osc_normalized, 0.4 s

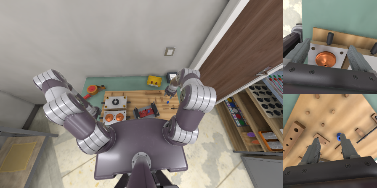R 425 -305 94, 0 0 -100, -67 -74 0, 51. L 273 352 93, 0 0 -100, 100 -5 0, 94. Base. Camera 9 -5 919, 49 -4 -87, -8 -100 0

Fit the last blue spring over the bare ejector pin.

[-0.233, -0.035, -0.006, 0.000, 0.000, 0.000, -0.08, -0.002, -0.001, 0.001, 0.000, 0.000, 0.000, -1.00, 0.000, 0.000, 0.000]
